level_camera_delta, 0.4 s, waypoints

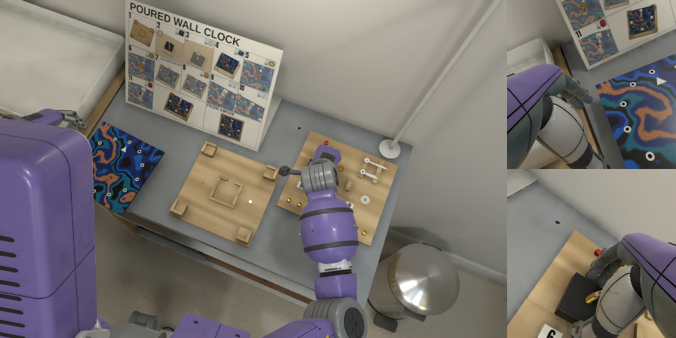R 175 1004 414, 0 100 0, 41 0 91, 55, tips 15 12 124, 24 82 126, 6 82 125, -10 40 65. L -478 958 477, 23 97 -13, -43 -2 -90, 89, tips 15 5 125, 21 -99 125, 4 -99 125, -12 -100 122. Base. Camera 1033, 0 92 38, 100 0 0

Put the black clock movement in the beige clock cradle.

R500498500500500500482t500520497i500489499m500488498r500500495 L500501499500500500501t500500500i500500500m500500500r500500500 B500500501
